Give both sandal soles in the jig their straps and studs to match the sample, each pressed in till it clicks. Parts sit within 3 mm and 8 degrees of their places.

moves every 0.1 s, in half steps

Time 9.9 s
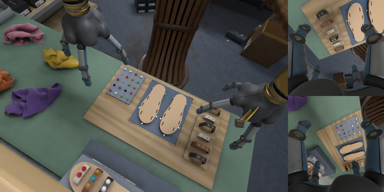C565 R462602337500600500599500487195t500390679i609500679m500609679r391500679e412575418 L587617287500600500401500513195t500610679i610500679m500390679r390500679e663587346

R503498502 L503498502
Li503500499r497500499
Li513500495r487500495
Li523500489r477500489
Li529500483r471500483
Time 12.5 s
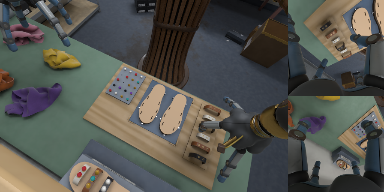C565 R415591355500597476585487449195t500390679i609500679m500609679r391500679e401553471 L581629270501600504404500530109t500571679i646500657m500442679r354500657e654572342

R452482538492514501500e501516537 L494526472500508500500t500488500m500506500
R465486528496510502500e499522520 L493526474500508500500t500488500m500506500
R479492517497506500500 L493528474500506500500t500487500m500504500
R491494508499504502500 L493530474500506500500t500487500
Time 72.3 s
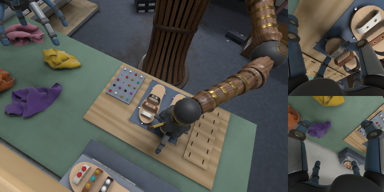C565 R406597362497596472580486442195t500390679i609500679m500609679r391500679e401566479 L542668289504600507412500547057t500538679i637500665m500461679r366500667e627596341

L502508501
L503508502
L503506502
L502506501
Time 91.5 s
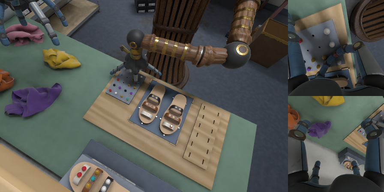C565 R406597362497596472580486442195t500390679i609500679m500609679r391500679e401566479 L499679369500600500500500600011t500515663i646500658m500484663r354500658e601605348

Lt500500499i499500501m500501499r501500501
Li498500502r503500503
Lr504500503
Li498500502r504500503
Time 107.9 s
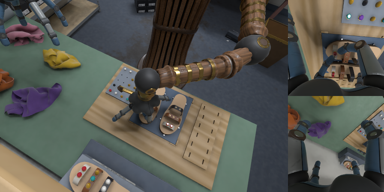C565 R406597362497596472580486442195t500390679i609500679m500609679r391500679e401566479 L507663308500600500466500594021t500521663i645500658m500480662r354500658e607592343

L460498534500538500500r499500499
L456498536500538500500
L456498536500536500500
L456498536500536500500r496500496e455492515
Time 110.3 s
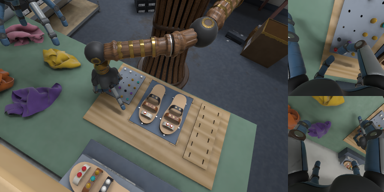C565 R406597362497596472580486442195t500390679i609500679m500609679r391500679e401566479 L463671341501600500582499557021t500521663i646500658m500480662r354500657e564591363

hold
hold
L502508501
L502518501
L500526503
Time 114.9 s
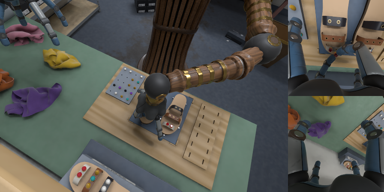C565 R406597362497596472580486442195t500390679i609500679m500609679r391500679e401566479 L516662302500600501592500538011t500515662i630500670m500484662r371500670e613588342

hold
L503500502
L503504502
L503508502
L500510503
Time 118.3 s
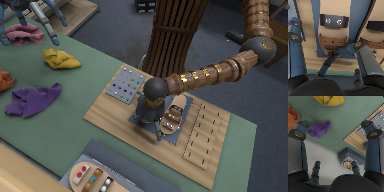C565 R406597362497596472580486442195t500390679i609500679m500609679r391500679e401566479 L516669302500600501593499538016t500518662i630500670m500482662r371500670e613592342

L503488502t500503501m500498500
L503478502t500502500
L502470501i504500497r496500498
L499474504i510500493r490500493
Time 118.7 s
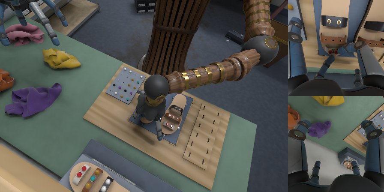C565 R406597362497596472580486442195t500390679i609500679m500609679r391500679e401566479 L516664302500600500592500538020t500520662i630500669m500481662r369500669e613590342

L495484509i512500491m500499500r488500491
L482492519500504500500i511500492m500499501r490500492
L465496534500506500500i507500494r493500494
L447498550500508500500r495500496e453500511
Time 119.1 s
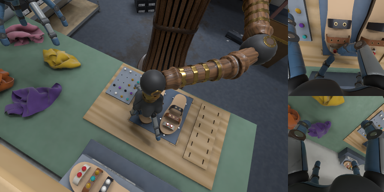C565 R406597362497596472580486442195t500390679i609500679m500609679r391500679e401566479 L511662306500600501593500536021t500520662i644500660m500480663r357500660e610590342

L434498563500508500500i502500498e440496514
L428498568497510500500t500501501e438498517
L429500566499510502500i501500499e434500519
L438504558500508500500
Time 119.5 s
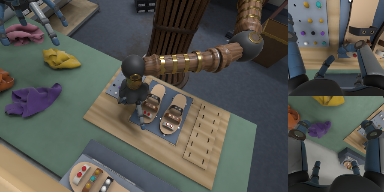C565 R405597362497596472580486442195t500390679i609500679m500609679r391500679e401566479 L496663320500600500596500529021t500521663i645500658m500480663r354500658e597589345

L453508547500506500500
L472518532499506502500
L488524516
L498526506
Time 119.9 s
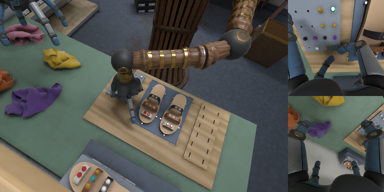C565 R406597362497596472580486442195t500390679i609500679m500609679r391500679e401566479 L488667327500600499597500525022t500521663i646500658m500480663r354500658e591591348

L500526503
L502518501
L503508502
hold
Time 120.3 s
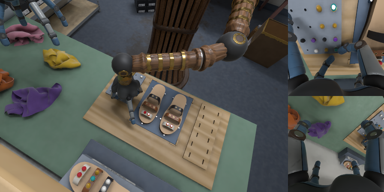C565 R406597362497596472580486442195t500390679i609500679m500609679r391500679e401566479 L488671327500600499597500525022t500521663i646500658m500480663r354500658e590594349

hold
hold
L502508501
L500518500
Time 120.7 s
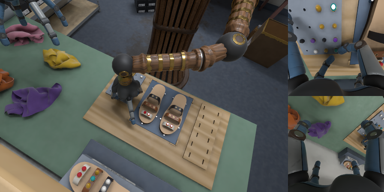C565 R406597362497596472580486442195t500390679i609500679m500609679r391500679e401566479 L488672327500600499597500525022t500521663i646500658m500480663r354500658e590594349

L502526501
L503526500e491510505
L503522500e491506505
L502514501t500497500m500503500
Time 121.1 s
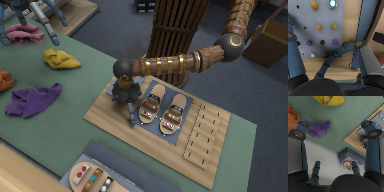C565 R406597362497596472580486442195t500390679i609500679m500609679r391500679e401566479 L488678327500600500597500525022t500521663i646500658m500480663r354500658e590597350

L503508502t500495500m500505500
Lt500495500m500505500
Lt500495500m500505500
L502502501t500499500m500501500
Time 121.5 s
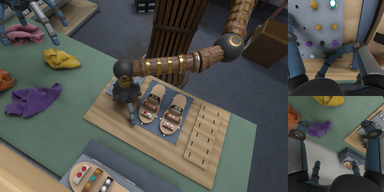C565 R406597362497596472580486442195t500390679i609500679m500609679r391500679e401566479 L488679327500600499597500525012t500516663i646500658m500484663r354500658e590597350

Li498500502m500501499r501500501
Li497500503r502500502
Li496500503
Li497500503r502500502
L503500502t500499499i497500502m500501499
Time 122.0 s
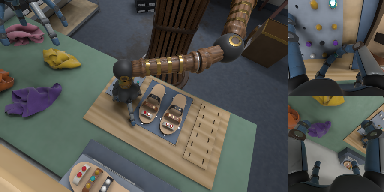C565 R406597362497596472580486442195t500390679i609500679m500609679r391500679e401566479 L488679327500600499597500525012t500515662i642500661m500484662r356500660e590597350

L503490502i495500504m500502498r503500503
L503476502m500503498r504500504
L503456500i492500505r505500504
L506438499t500498499i493500505r504500503
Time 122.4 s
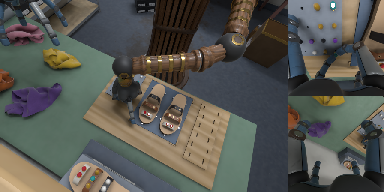C565 R406597362497596472580486442195t500390679i609500679m500609679r391500679e401566479 L488672327500600499597500525011t500516662i635500666m500485662r362500665e590595349

L512432497i494500504m500502499e505464491
L527434491i496500503e516464487
L546442481e534472483
L567456471r497500498
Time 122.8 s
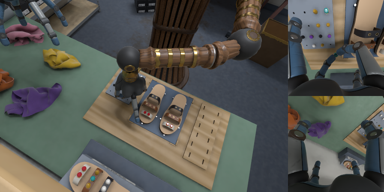C565 R405597362497596472580486442195t500390679i609500679m500609679r391500679e401566479 L495659324500600499597500525011t500515662i630500670m500484662r366500668e597588346

L580474464503500500500
L587490462
L588500460e570502487
L587500462e570498489
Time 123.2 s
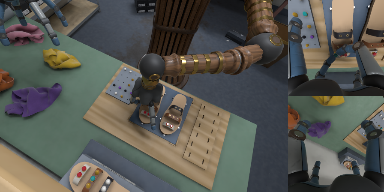C565 R406597362497596472580486442195t500390679i609500679m500609679r391500679e401566479 L514657315500600500597501525011t500515662i629500670m500484662r364500666e614588341

L587498462e563500492
L588498460e563500494
L588498460e564502497
L587498462e564500500
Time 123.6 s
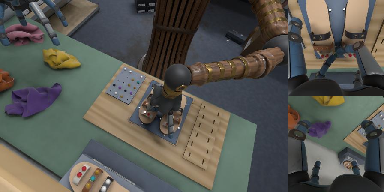C565 R406597362497596472580486442195t500390679i609500679m500609679r391500679e401566479 L533657306500600500597500525011t500515662i629500670m500484662r364500666e631587340

L581500465
L571498469
L553500478
L534500486
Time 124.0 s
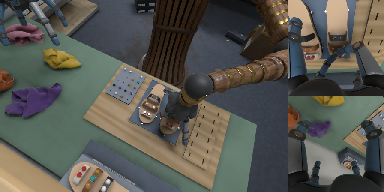C565 R406597362497596472580486442195t500390679i609500679m500609679r391500679e401566479 L547657299500600500597500525011t500515662i629500670m500484662r364500666e643588340

L518502494
L507502498
L502504501
L502502501
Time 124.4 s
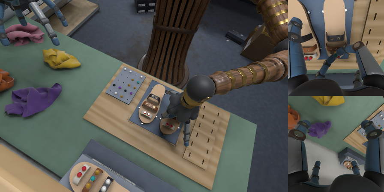C565 R406597362497596472580486442195t500390679i609500679m500609679r391500679e401566479 L548658299500600500597500525011t500515662i629500670m500484662r364500666e644589341

hold
L503500502
hold
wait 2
L502500501
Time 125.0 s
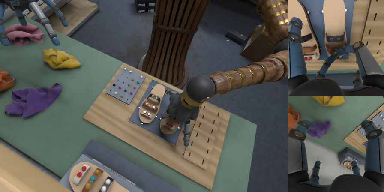C565 R406597362497596472580486442195t500390679i609500679m500609679r391500679e401566479 L548659299500600500597500525011t500515662i629500670m500484662r364500666e644589341

L502504501
L502508501
L503510502
L502510504
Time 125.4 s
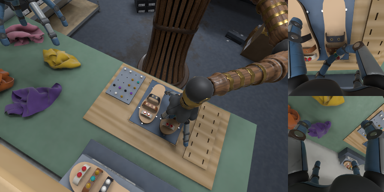C565 R406597362497596472580486442195t500390679i609500679m500609679r391500679e401566479 L548661299500600500597500525011t500515662i629500670m500484662r364500666e644590341

L502510504
L503510502e497500500
L502508501
L502506501
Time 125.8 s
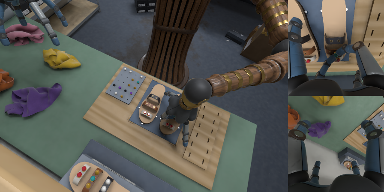C565 R406597362497596472580486442195t500390679i609500679m500609679r391500679e401566479 L548663299500600500597500525011t500515662i629500670m500484662r364500666e644590341

L502508501
L503508502
L503506502
L502506501
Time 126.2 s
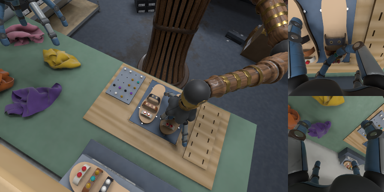C565 R406597362497596472580486442195t500390679i609500679m500609679r391500679e401566479 L548665299500600500597500525011t500515662i629500670m500484662r364500666e644592341

L502506501
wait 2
Lm500501500
L503498502t500499500
L503496502t500501500m500499500
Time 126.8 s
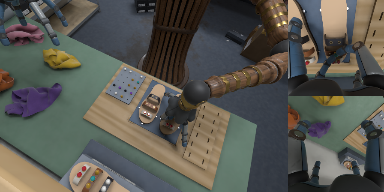C565 R406597362497596472580486442195t500390679i609500679m500609679r391500679e401566479 L548665299500600500597500525011t500515662i629500670m500484662r364500666e644592341

L502496501t500502500m500499500
L502490501m500498500
L502484504t500500499m500500499
L502476504t500503500i503500498m500497500r498500499
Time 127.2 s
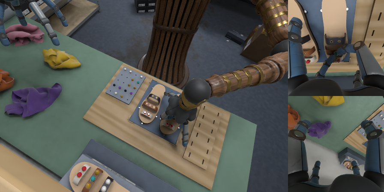C565 R406597362497596472580486442195t500390679i609500679m500609679r391500679e401566479 L548664299500600500597500525014t500517662i629500670m500483662r364500666e644591341

L502472501i509500493r494500495
L500476503t500503501i512500491m500497501r493500494
L494486511i512500491r493500494
L480494522500502500500r495500496
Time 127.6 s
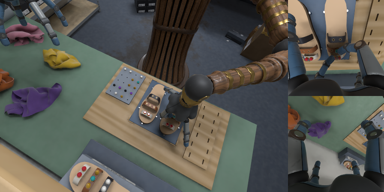C565 R406597362497596472580486442195t500390679i609500679m500609679r391500679e401566479 L546659300500600500597500525020t500520663i642500661m500480663r357500660e643589341

L464498535500506500500t500501500i505500496r497500497e471496498
L449498551500508500500e461498497
L437498563500508500500r499500499e451498497
L434498567500508500500i501500499r495500496
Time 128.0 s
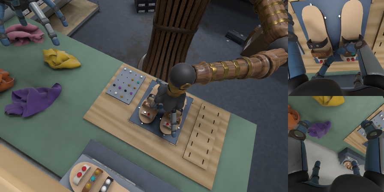C565 R406597362497596472580486442195t500390679i609500679m500609679r391500679e401566479 L534659312500600500598500519021t500521663i645500658m500480663r357500661e636589340

L431498568500508500500r495500496
L429500569500510500500r498500498
L431498570499510502500
L431498570500510503500r500500499e432500505
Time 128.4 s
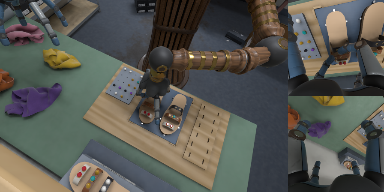C565 R406597362497596472580486442195t500390679i609500679m500609679r391500679e401566479 L518659327500600499599500512021t500521663i646500658m500480663r356500660e623590341

L429498569502508501500e430496508
L432498566500508500500r496500496e430500511
L436502564500508500500r495500496e433504513
L446510554500508503500e442506512
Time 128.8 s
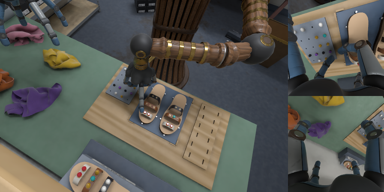C565 R405597362497596472580486442195t500390679i609500679m500609679r391500679e401566479 L503660341501600500600499506021t500521663i646500658m500480663r356500659e609589343

L458518543500506503500e454512512
L477528525r499500499
L492536514500502500500
L499536507
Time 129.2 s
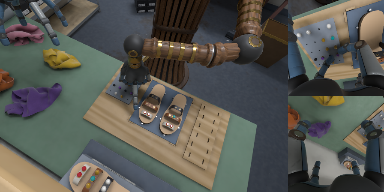C565 R406597362497596472580486442195t500390679i609500679m500609679r391500679e401566479 L498666346501600500600499504021t500521663i646500658m500480663r354500657e602593345

L500530503
L502518501
L503508502
L504502501
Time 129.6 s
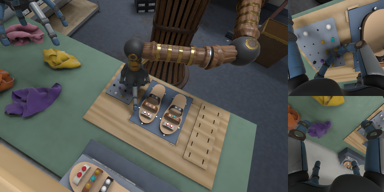C565 R406597362497596472580486442195t500390679i609500679m500609679r391500679e401566479 L498671346500600500600500504021t500521663i646500658m500480663r354500657e602596345

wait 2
L502498501
L502500501
L502508501
L502518501
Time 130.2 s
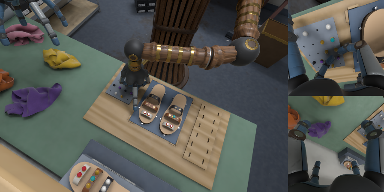C565 R406597362497596472580486442195t500390679i609500679m500609679r391500679e401566479 L498672346500600500600500504021t500521663i646500658m500480663r354500657e602596345

L500524500
L500526500e493510505
L502522501e495508503
L503516502t500498500m500503500e498508503
